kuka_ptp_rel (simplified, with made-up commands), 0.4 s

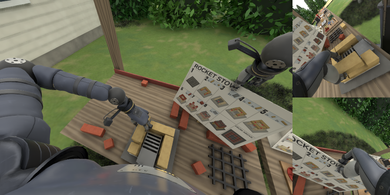R joints 111 62 -96 124 69 -102 97, 481 -297 1159, -1 0 -100, 77 -64 -1, 0, tips 15 38 124, 24 50 125, 6 51 125, -10 43 56, -22 42 51. L joints 91 52 -116 133 88 -37 -26, 305 85 954, 0 1 -100, 18 98 1, 41, tips 16 -26 124, 24 -82 126, 7 -82 125, -10 -43 56, -22 -42 51. Torso joints 761. Base. Camera 123 15 1464, 59 12 -80, 21 -98 0

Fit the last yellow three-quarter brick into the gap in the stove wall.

L: PTP_REL {A1 -0.94, A2 -0.33, A3 -0.28, A4 -0.59, A5 -0.93, A6 0.48, A7 -0.04}
L: GRIP(26.8)
